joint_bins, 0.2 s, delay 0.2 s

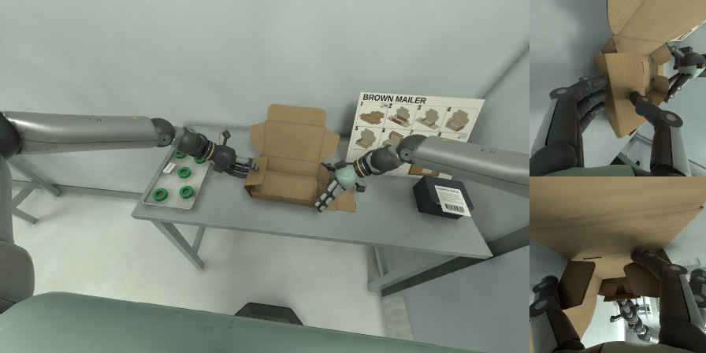R joints 86 46 -112 87 -32 31 -36, 574 -128 34, 0 71 -71, -100 5 5, 126, tips 0 -95 132, 23 27 147, 0 103 128, -23 101 131. L joints 95 50 -122 97 -16 21 -137, 592 117 73, 19 -73 -66, -29 -68 67, 32, tips 0 26 145, 23 -24 147, 0 -24 147, -23 -24 147. Torso joints 699. Base. Camera 128 9 620, 62 7 -78, 12 -99 0

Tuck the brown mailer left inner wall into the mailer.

128 128 128 129 128 128 128 255 128 134 130 128 130 127 128 122 131 128 128 128 128 128 128 129 128 128 128 66 128 128 128 128 128 128 128 128 128 128 128 128 128 128 128 128
